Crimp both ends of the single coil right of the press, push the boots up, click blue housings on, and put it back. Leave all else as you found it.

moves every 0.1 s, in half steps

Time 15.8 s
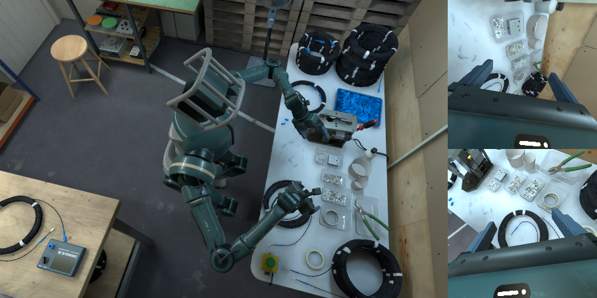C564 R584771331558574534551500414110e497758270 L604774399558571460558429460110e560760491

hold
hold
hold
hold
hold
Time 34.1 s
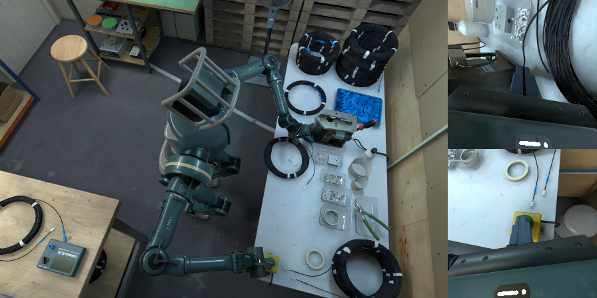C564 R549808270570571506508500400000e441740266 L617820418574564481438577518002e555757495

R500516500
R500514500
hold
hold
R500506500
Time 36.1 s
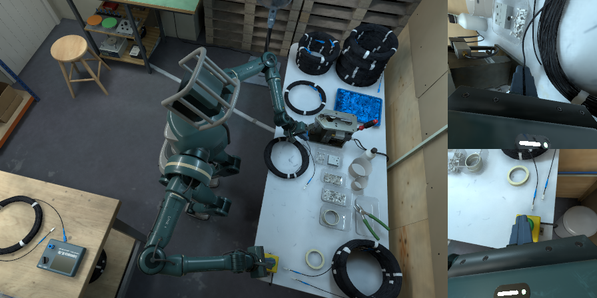C564 R549802270570571506508500400000e440738266 L608815419572569489432573511002e555756496

L462486483499440535500e547494426
L464488481496432540500e546494416
L465486478490428540500e536500424
L465486476485428539500e525506438
L465486476481428536500e516508452
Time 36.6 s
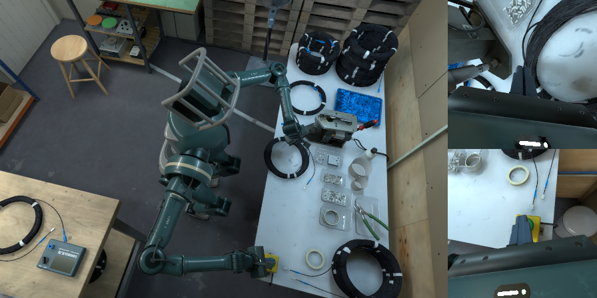C564 R549802270570571506508500400000e440738266 L600811415545588518419548466002e565755478

L465486478476430533500e508510469
L466490480474430527500e502514485
L469496483473428524500e497520497
L475506492477424516500e492522510
L481516499482422509500e490520517
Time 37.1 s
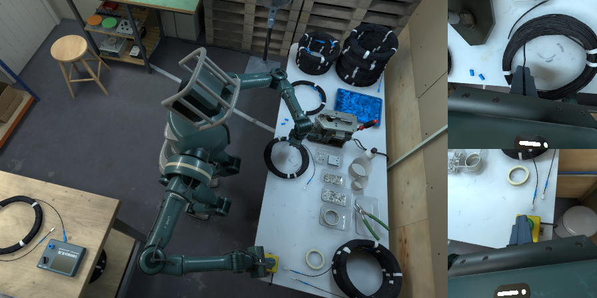C564 R549802270570571506508500400000e440738266 L590809410506599513459514410002e565759474

L483524505486420502500
L483528506487420499500
L486530508489420499500
L486532508489422499500
L487532507491434496500
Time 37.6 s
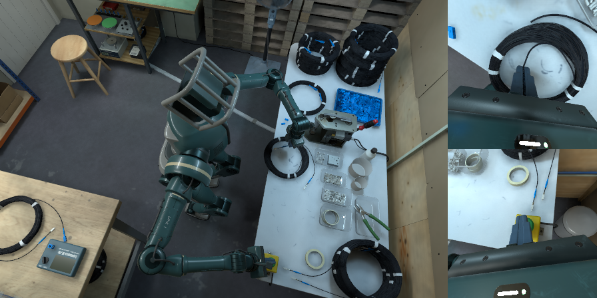C564 R549802270570571506508500400000e440738266 L586816411500600504524504403002e561767480

L491534506495448497500
L495536503498468499500
L498538501498486499500
L500532500
L500520500500500500500
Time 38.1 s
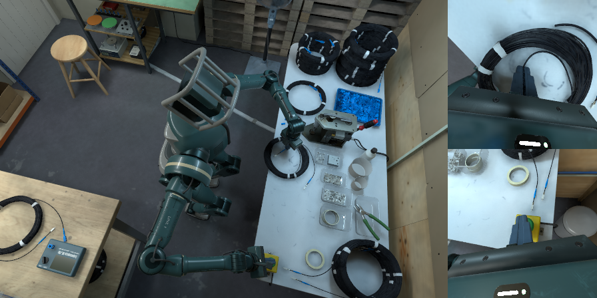C564 R549802270570571506508500400000e440738266 L584825412502600500555500416002e558772482

L500510500
hold
hold
hold
L500500500500500500540
hold
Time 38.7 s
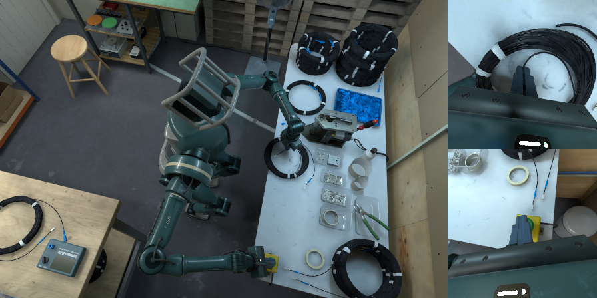C564 R549802270570571506508500400000e440738266 L584827412501600501555500416005e558772482

hold
hold
hold
hold
hold
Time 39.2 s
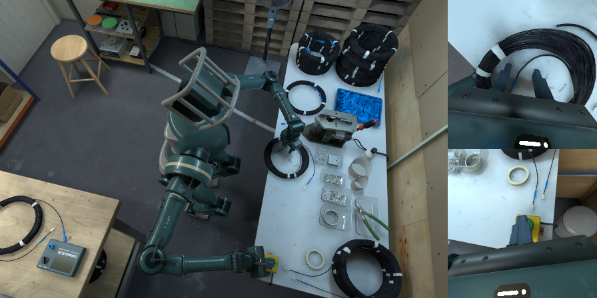C564 R549802270570571506508500400000e440738266 L584827412501600501555500416042e558772482

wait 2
L500498500
L500488500
L500470500
L501452498e510476499
L504436493500498500500e515470494
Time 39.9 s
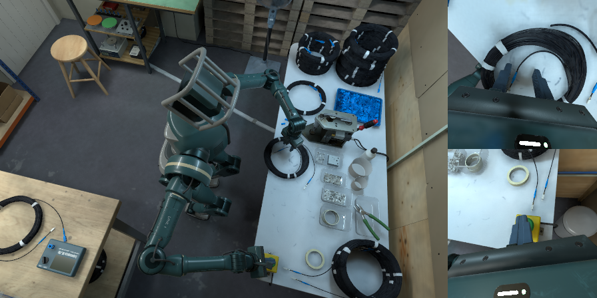C564 R549802270570571506508500400000e440738266 L585820412502600501555500416042e559770482

L515440478500494500500
L529456453501490502500
L543474429501488502500
L554486414500484500500
L559494408500482500500
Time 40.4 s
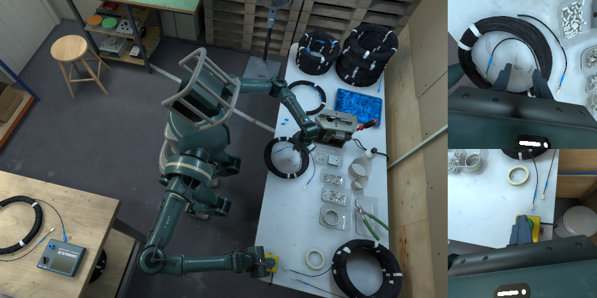C564 R549802270570571506508500400000e440739266 L595811395501600501564500423042e566765466

L560496406498482501500
L558496406498482501500
L557496409500484500500
L548496423499486498500
L535498445499490498500
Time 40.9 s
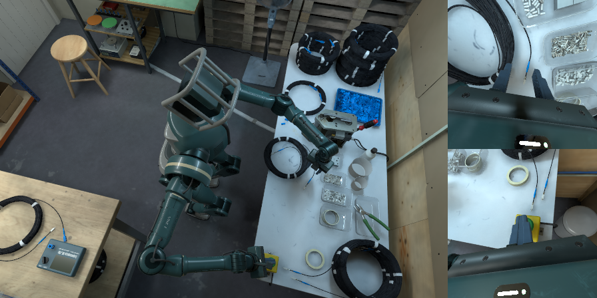C564 R549802270570571506508500400000e440739266 L609810373499600501575501434042e567760436

L521500470499494498500
hold
hold
hold
hold
hold
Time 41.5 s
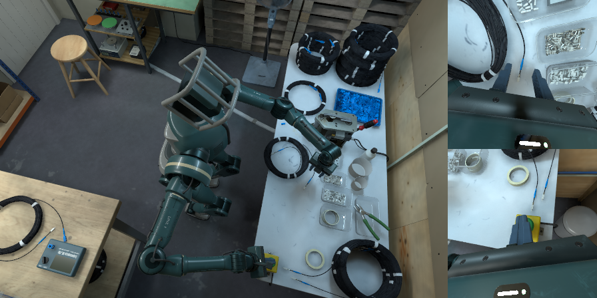C564 R549802270570571506508500400000e440739266 L611810370500600501576501435042e566758430

L504510501500500500482
L507522504
L510540506498498501500
L512552507
L510556508
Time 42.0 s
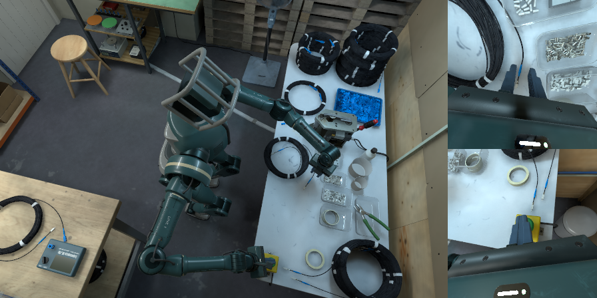C564 R549802270570571506508500400000e440739266 L613817371499600500576500436024e565762429

L507554504499500498500e495514495
L505544503
L501532502
L500520500
L500510500
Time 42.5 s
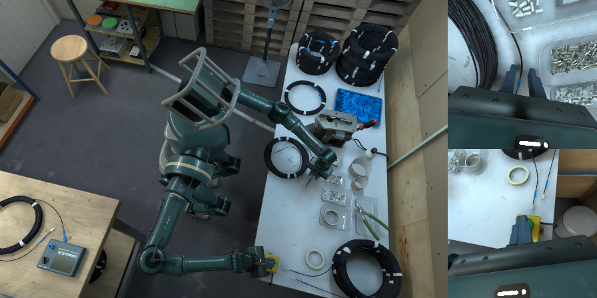C564 R549802270570571506508500400000e440738266 L614827372500600500576500436024e564765428

hold
hold
L500502500500500500476
hold
hold
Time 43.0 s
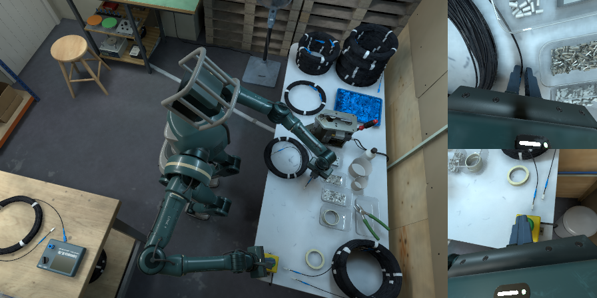C564 R549802270570571506508500400000e440738266 L614828372500600500576499436011e564765428

hold
hold
L501502498
hold
hold
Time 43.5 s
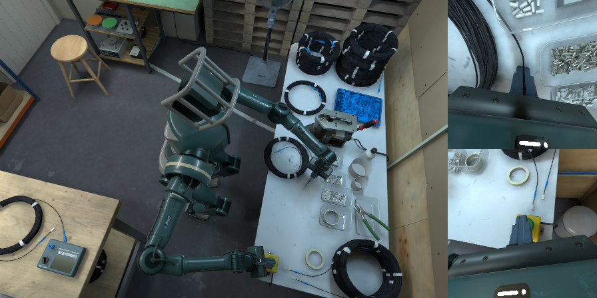C564 R549802270570571506508500400000e440738266 L614828372500600500577500436002e563765427

L501492498
L501478498
L500456500
L499442502500502500500
L493440512501512502500
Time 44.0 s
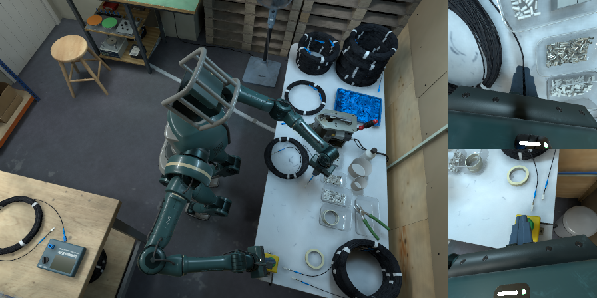C564 R549802270570571506508500400000e440738266 L614818372501600500575499434002e565762430

L486450524503526503500
L474464544505546503500
L462478560505564505500
L458488569507572504500e511500580
L458492569509574504500e504496580
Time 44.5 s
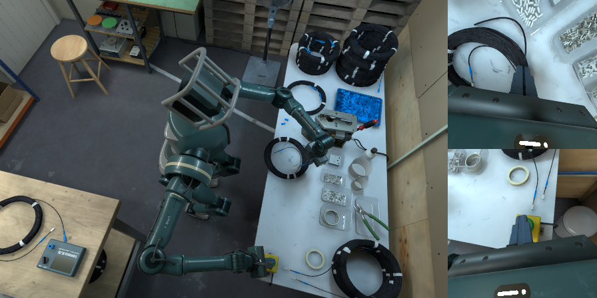C564 R549802270570571506508500400000e440738266 L605811386499600504533504406002e568761447

L456492569509574502500e501496576
L457492571509576502500e497496575
L459492571511574501500e493492574
L460494566510574499500
L469496562513574495500
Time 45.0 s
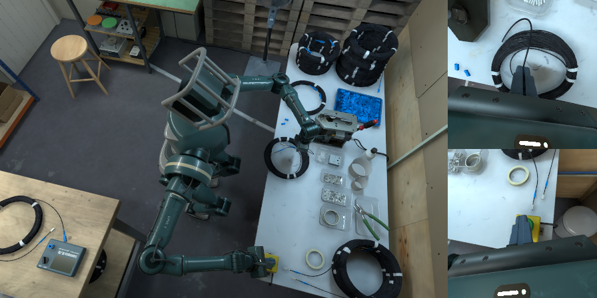C564 R549802270570571506508500400000e440738266 L594808404505599511465512407002e567759467

L483502554518574491500
L507508542525572483500
L525514531526568474500
L533516524525568469500
L535516524522570465500e490486534
